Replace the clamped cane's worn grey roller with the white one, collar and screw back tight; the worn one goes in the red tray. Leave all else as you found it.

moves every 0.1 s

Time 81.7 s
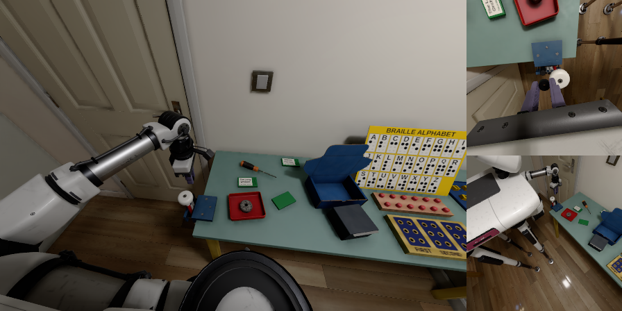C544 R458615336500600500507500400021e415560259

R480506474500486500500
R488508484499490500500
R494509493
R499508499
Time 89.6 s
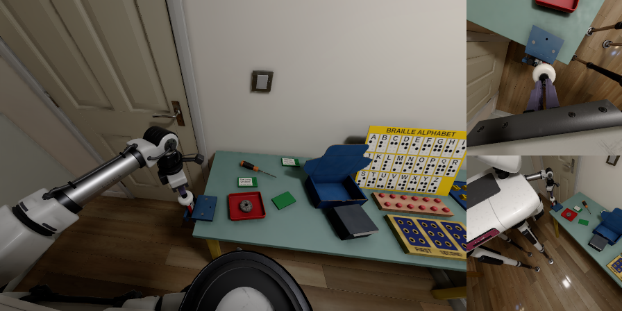C544 R453620329500600500551500414008e414561248

R502506501
R501507500
R500506500
R500505500
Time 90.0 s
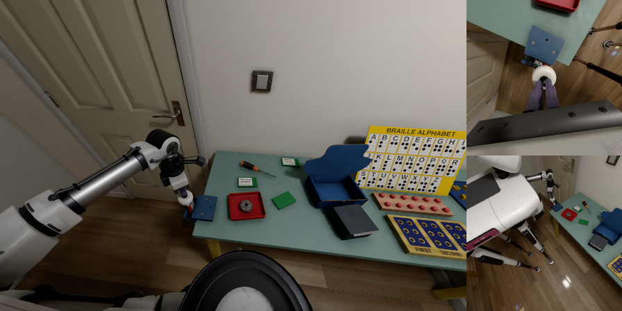C544 R453623329500600500551500414008e414563249

R500503500
hold
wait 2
R500501500
R500502500
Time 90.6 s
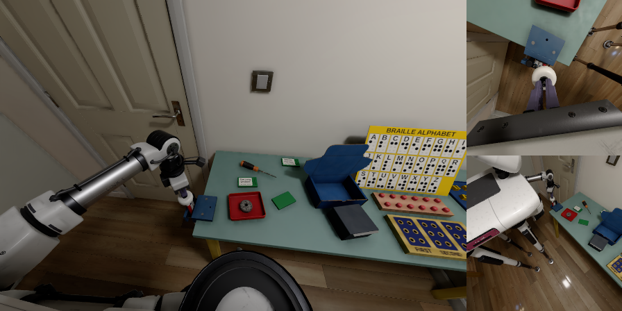C544 R453624329500600500551500414008e414563249

R500503500
R500503500
R500503500
R500502500500502500500
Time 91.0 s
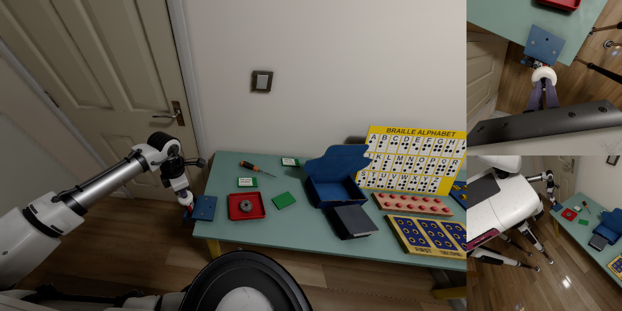C544 R453625329500600500551500414008e414564249

R501501500500508500500
R501501500500526500500
R501501500500545500500e499508501
R500501500500556500500
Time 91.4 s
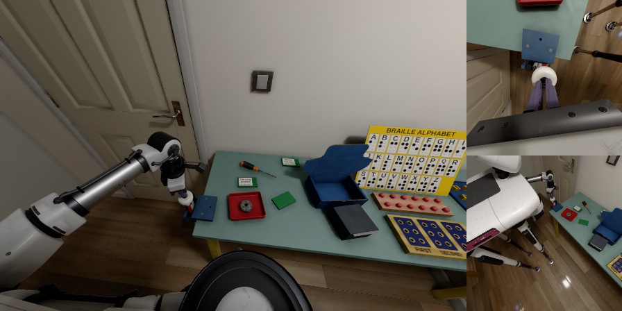C544 R453625329500600500520500402008e414565249

R500501500500558500500
R501501501500558500500e499509502
R501501501500559500500
R501501501500559499500
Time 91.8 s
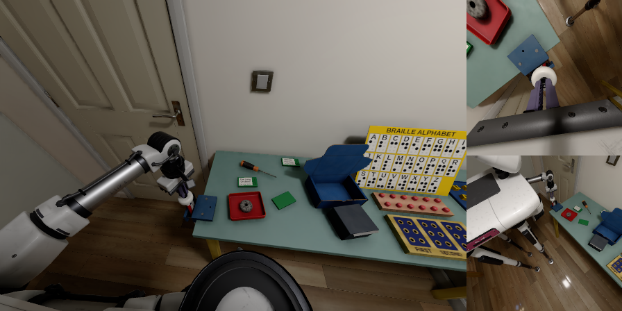C544 R453625329500600500442500419008e413569249

R501501501500559499500e500509503
R501501501500558499500
R501501501500558499500e500508503
R501501502500559499500
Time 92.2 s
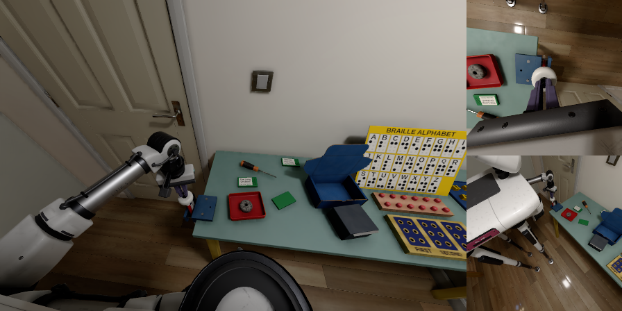C544 R453625328499600500401499486008e413573250

R501501502500559499500e499507500
R502502502500559499500
R502502502500558499500e499507500
R502502501500559498500
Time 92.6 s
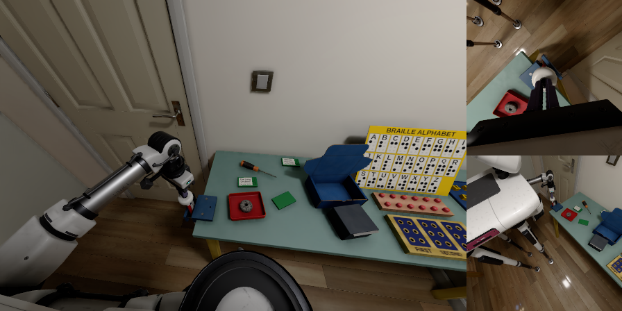C544 R453625329499600500423499563008e413576250

R502502501500559498500
R502502501500559498500e500508501
R503502501500558498500
R503502501500558499500
